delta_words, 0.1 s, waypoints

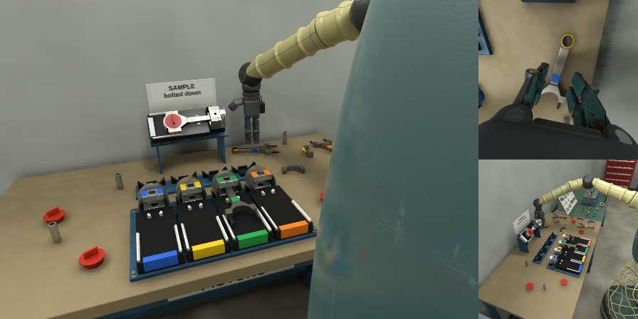R 34 408 1111, 0 100 0, -3 0 100, 44. Base. Camera 473, -1 41 91, 100 4 0

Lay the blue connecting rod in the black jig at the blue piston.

R down 30 tipaway 0 B500500500
